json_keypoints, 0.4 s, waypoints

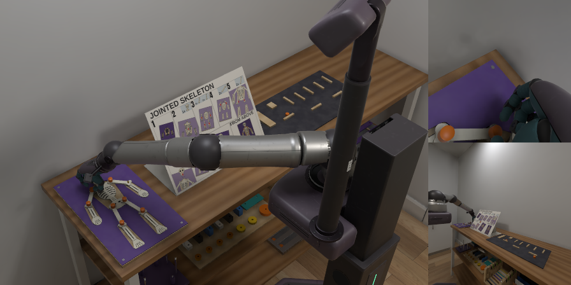R 658 460 30, 1 1 -100, 95 32 1, 10, tips 17 30 107, 18 65 108, 6 43 74, -10 42 64, -22 39 59. Base. Camera -569 975 1364, 57 -49 -66, -65 -76 0
{"arm": {"points": [657.0, 458.7, 150.1, 644.3, 455.6, 29.9, 672.3, 465.0, 30.4], "thumb": [17.1, 29.6, 106.6], "index": [17.6, 65.0, 108.4], "middle": [6.4, 43.3, 73.7], "ring": [-9.9, 41.8, 63.9], "little": [-21.8, 39.1, 59.0]}, "base": [0.0, 0.0, 0.000]}

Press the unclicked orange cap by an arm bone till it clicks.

{"arm": {"points": [658.3, 459.3, 156.2, 644.5, 454.9, 36.2, 672.3, 464.2, 36.2], "thumb": [17.1, 29.8, 106.7], "index": [17.6, 64.0, 107.4], "middle": [6.3, 43.7, 73.6], "ring": [-9.9, 41.3, 65.0], "little": [-21.5, 39.2, 59.3]}, "base": [0.0, -0.2, 0.000]}
